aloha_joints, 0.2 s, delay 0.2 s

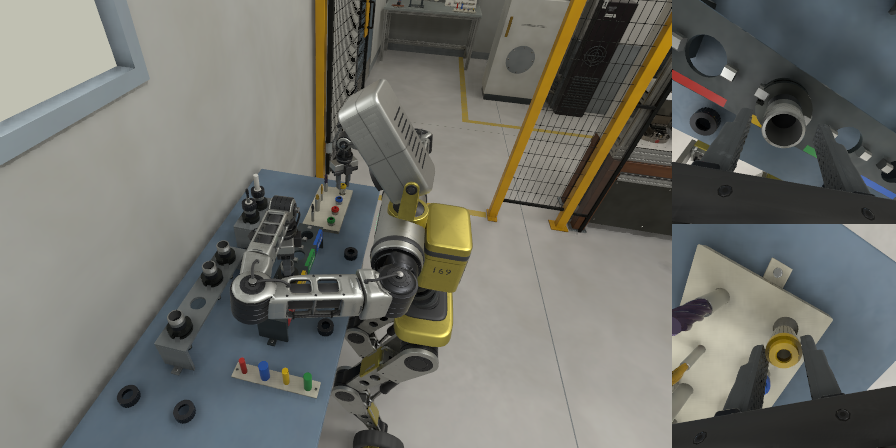R joints 115 102 -123 100 -96 82 -130, 301 -534 66, 0 0 -100, -76 -65 0, 32. L joints 97 26 -91 113 -83 89 -74, 358 45 169, 0 0 -100, 32 -95 0, 59. Torso joints 392. Base. Camera 84 749 980, 14 -74 -66, -98 -21 3
[1.691, 0.445, -1.586, 1.974, -1.455, 1.561, -1.287, 0.53, 1.999, 1.773, -2.148, 1.749, -1.678, 1.430, -2.276, 0.29, 0.392, 0.000, 0.000, 0.000]

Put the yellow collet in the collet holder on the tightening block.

[1.762, 0.557, -1.546, 1.874, -1.379, 1.641, -1.504, 0.53, 2.004, 1.729, -2.047, 2.011, -1.654, 1.555, -2.064, 0.19, 0.391, 0.000, 0.000, 0.000]
